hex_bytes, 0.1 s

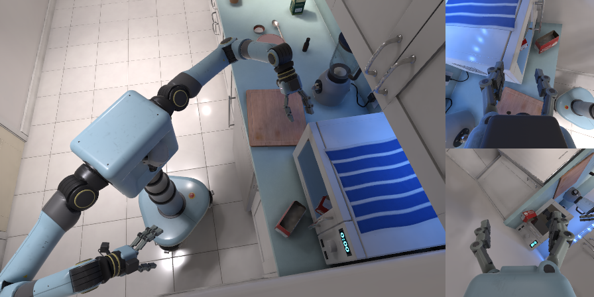R -232 922 105, 59 71 39, 15 -57 81, 104. L 275 822 550, 38 64 -67, -92 16 -36, 60. Camera 1147, -1 89 45, 100 2 0

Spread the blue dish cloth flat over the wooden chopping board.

7B686E87373978F7E200084B8208547DC7FC8227B1
